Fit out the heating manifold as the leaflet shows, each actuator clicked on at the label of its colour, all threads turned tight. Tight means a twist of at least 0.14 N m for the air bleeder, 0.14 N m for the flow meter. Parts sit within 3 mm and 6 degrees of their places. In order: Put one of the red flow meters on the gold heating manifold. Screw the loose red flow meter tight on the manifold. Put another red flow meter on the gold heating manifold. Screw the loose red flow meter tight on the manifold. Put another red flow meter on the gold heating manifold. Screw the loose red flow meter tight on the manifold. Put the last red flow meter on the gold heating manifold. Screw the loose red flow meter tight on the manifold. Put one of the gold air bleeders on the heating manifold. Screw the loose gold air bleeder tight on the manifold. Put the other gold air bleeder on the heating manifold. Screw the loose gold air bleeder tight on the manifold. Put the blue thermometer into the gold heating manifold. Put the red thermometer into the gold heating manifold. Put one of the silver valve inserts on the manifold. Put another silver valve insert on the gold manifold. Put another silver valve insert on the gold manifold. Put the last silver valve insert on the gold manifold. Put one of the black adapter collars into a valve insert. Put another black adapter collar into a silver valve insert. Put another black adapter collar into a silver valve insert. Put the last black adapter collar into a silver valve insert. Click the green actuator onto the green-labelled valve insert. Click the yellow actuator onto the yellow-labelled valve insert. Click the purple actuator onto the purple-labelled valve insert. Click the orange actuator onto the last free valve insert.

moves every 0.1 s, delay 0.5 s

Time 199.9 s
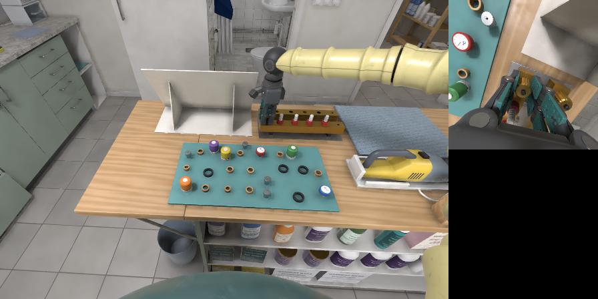C546 R545635426500600500496500600025e628551343

R500499499500451500500e502506500
R499500500500450500500e501508501
R499500500500450500500
R499500500500450500500e501507501
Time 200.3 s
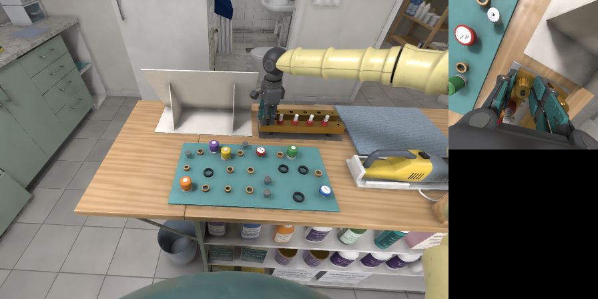C546 R545635426500600500469500595035e629552343

R499499500500450500500
R500500499500451500500e502507500
R500500499500450500500
R500500500500451500500e501505500
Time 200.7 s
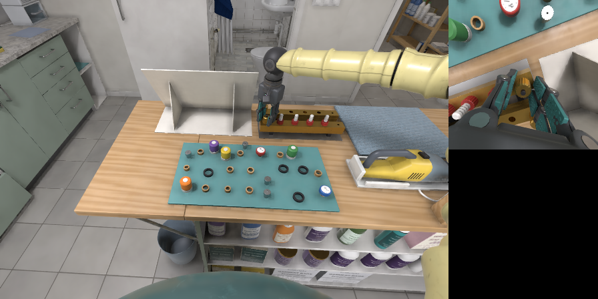C546 R545635426500600500412500548035e629554343

R499499500500451500500
R499500499500450500500e501504500
R500500500500450500500e502507500
R500500500500451500500
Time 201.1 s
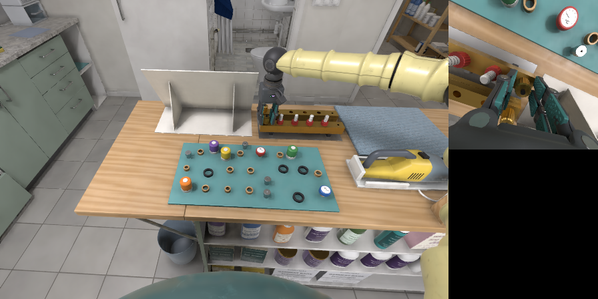C546 R545635426499600500403499474035e630557343

R500500500500450500500e501505500
R500499500501451500500
R500500500500451500500e501505500
R499499500500454500500
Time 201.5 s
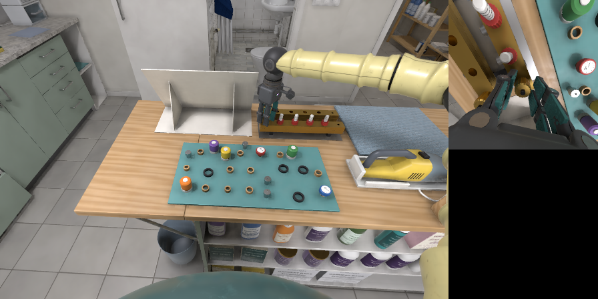C546 R545635426500600500448500415035e630559343

R499500500500465500500e500502500
R500500499500479500465
R500500499500492500500
R500500500500506500500
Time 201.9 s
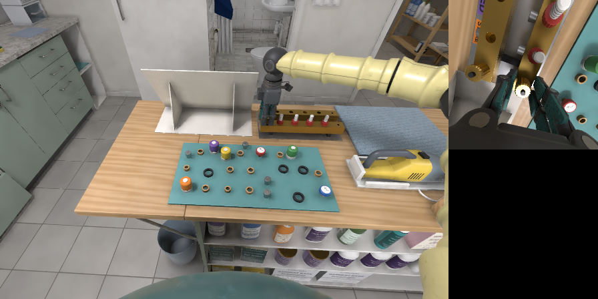C546 R545635426500600500521500402035e631561343

R499500500500526500500e500500500
R499500499500543500500
R500500499500549500500e500498500
R500500499500550499500
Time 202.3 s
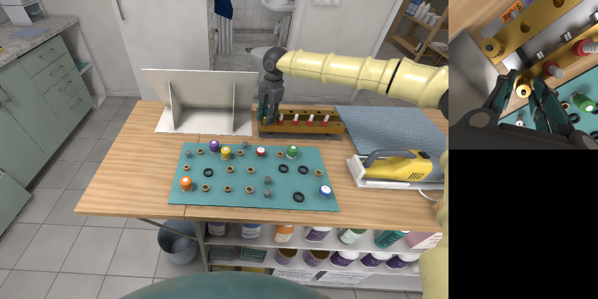C546 R545635426500600500562500421025e631561343

R499500499500550500500e499495500
R499500499500550500500e494478500
R498500499500551499500e485454500
R498500499500553499500e475438500
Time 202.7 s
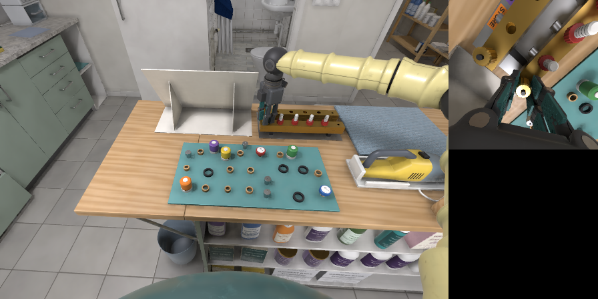C546 R545635426500600500521500402025e631561343

R498500499499553499500e467434499
R499499499499553499500e468446499
R499499500500552499500
R499499500500552499500
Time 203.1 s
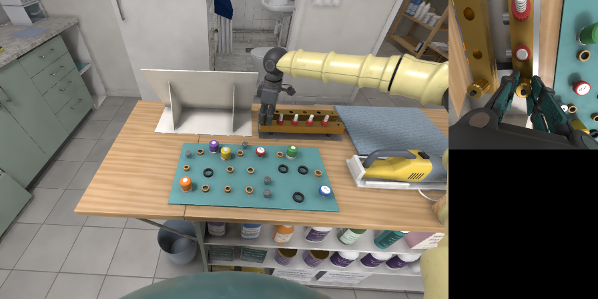C546 R545635426499600500447500415025e627550343

R499499500500552499500e485483500
R499499500500552499500
R499499500499552500500e484483499
R499499500499553500500e483484499
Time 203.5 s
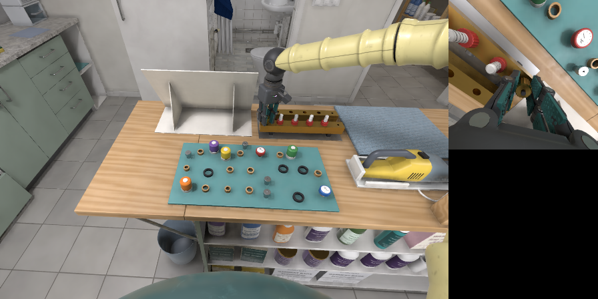C546 R545636426499600500402499480025e617529342

R499499500500555499500e481482499
R499499500500555499500
R499499500500544500500e481484499
R499499500500523500500
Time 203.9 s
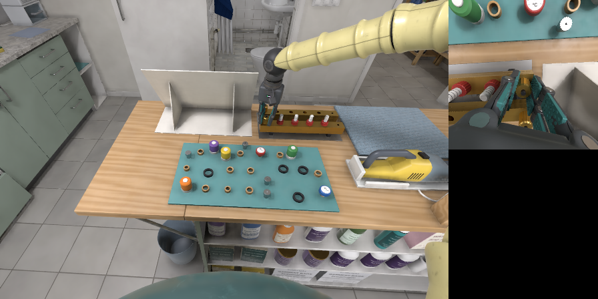C546 R545636426500600500417499556025e610521342

hold
hold
hold
hold
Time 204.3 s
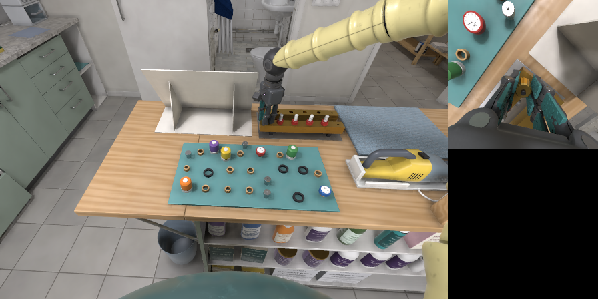C546 R545636426500600500484500599024e602513342

R499499500500497500511
R499499500500492500500
R499499500500474500500e512510501
R499500500500455500500
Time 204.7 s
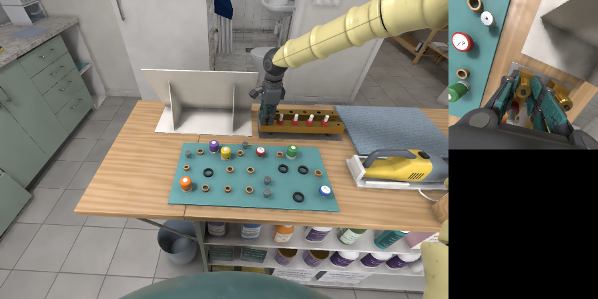C546 R545636426500600500496500600024e601513342

R501501500500447500500e521520502
R500501499500445500500
R500500499500446500500e518519501
R499499499500448500500
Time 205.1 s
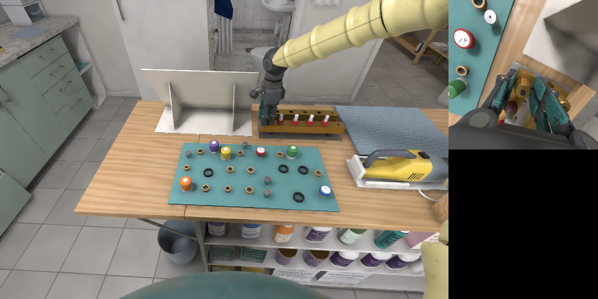C546 R545635426500600500477500597036e603514342

R500500500500448500500e514517501
R500500500500448500500e514518501
R500500500500449500500
R500500500500449500500e510515501
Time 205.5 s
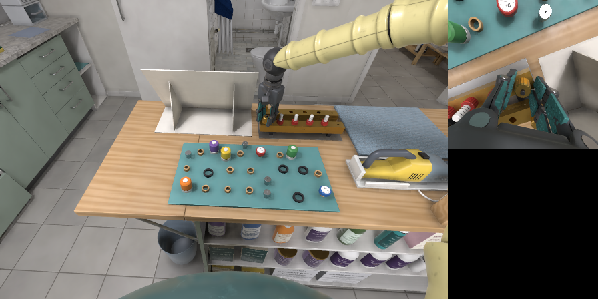C546 R545635426500600500413500549036e612523342

R499500500500448500500
R499501499500448500500e509515501
R500500500500448500500
R500500500500448500500e508513500
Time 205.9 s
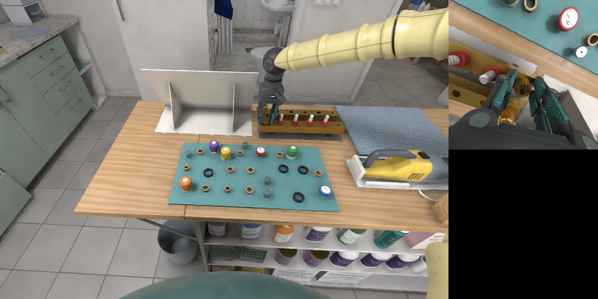C546 R545635426500600500404500473036e617529342

R499499500500449500500
R500500499500449500500e507512500
R500500500500448500500
R500500500500457500500e505509500
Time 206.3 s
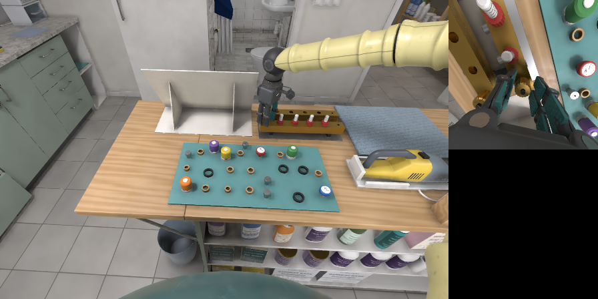C546 R545636426500600500453500412036e621536343

R499500500500472500464
R499500499500486500500
R499499499500498500500
R499499500500516500500
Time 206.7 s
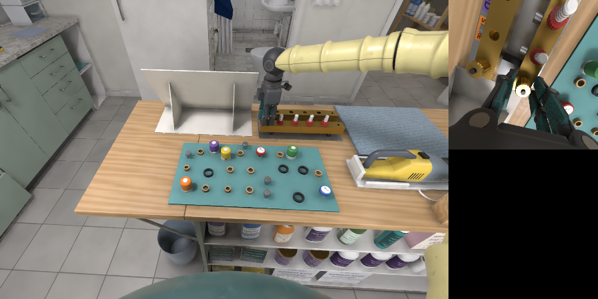C546 R545635426500600500529500404036e624541343

R499499499500536500500e498494499
R499499499500548500500
R499499499500552500500e495489499
R499499499500552500500
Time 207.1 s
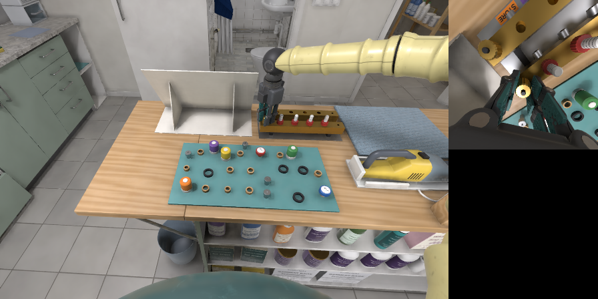C546 R545636426500600500553500415025e624542343

R499499500500552500500e494488499
R499499499500552500500e493489500
R499499500500552500500e492488500
R499499499500552499500
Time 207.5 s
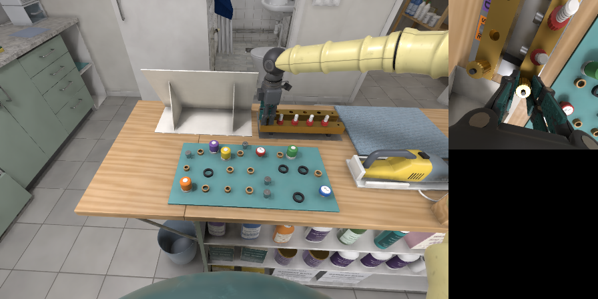C546 R545636426500600500490500401024e622538343

R498500499500553500500e473464499
R498499500500554500500e464457498
R498499500500554499500
R499499500500554499500e476478499
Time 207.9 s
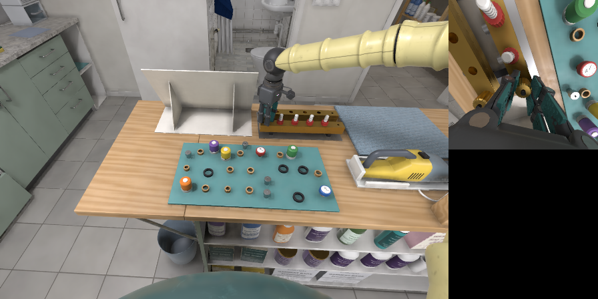C546 R545636426500600500422499438024e619533343

R499499500500555499500
R499499500500555499500e475480499
R499499500500552499500
R499499500499549500500
